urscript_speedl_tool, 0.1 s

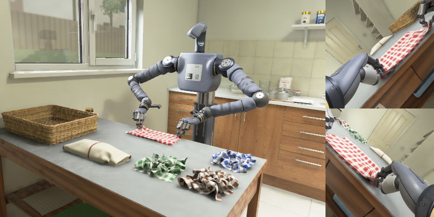R -129 438 1520, -11 87 -48, -20 -49 -85, 1, tips 15 41 122, 24 57 126, 5 58 126, -10 41 61, -22 40 54. L 118 438 1370, -42 86 -28, 73 50 47, 0, tips 13 -43 122, 25 -54 124, 7 -59 126, -10 -41 60, -22 -40 55. Base. Camera 463, 1 21 98, 100 -4 0

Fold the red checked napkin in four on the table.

speedl(in_tool([0.000, 0.000, 0.000, 0.00, 0.00, 0.00]), a=5) # right
rq_move(166) # right
set_thumb([0.007, -0.013, 0.003]) # right
set_index([-0.003, 0.018, -0.015]) # right
set_middle([0.014, 0.051, -0.004]) # right
set_ring([0.000, 0.000, 0.000]) # right
set_little([0.000, 0.000, 0.000]) # right
speedl(in_tool([0.005, 0.000, -0.013, 0.00, 0.00, 0.00]), a=5) # left
rq_move(160) # left
set_thumb([0.004, 0.032, -0.002]) # left
set_index([-0.005, -0.033, -0.011]) # left
set_middle([0.000, 0.000, 0.000]) # left
set_ring([0.000, 0.000, 0.000]) # left
set_little([0.000, 0.000, 0.000]) # left
set_base([0.000, 0.000, 0.00])
